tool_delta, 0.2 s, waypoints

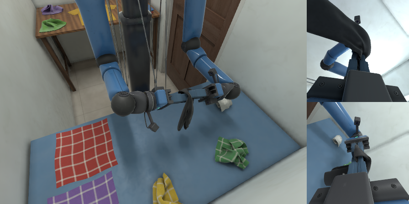R 121 430 347, 92 24 31, 34 -88 -33, 5. L 147 431 365, -91 -24 -32, 35 -88 -33, 9. Base. Camera 1444, 2 79 61, 100 -2 0

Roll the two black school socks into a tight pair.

R501499500500500500515 L500500500500500500495 B500500500
